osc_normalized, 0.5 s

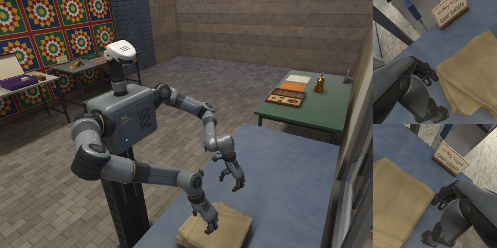R 545 -85 246, -33 3 -94, 94 5 -33, 58, tips 17 9 124, 27 84 125, 6 84 125, -16 84 121. L 532 160 240, -33 -5 -94, -94 -5 34, 58, tips 17 -10 124, 27 -83 125, 6 -84 124, -16 -84 121. Base. Camera 915 -631 1071, -54 69 -49, 80 59 -5

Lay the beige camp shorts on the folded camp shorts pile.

[-0.323, -0.099, 0.250, 0.000, 0.000, 0.000, -0.20, 0.000, 0.000, 0.000, 0.000, 0.000, 0.000, 0.000, 0.000, 0.000, 0.000, 0.000, 0.000, -0.329, 0.049, 0.255, 0.000, 0.000, 0.000, -0.21, 0.000, 0.000, 0.000, 0.000, 0.000, 0.000, 0.000, 0.000, 0.000, 0.000, 0.000, 0.000, 0.000, 0.000, 0.000]
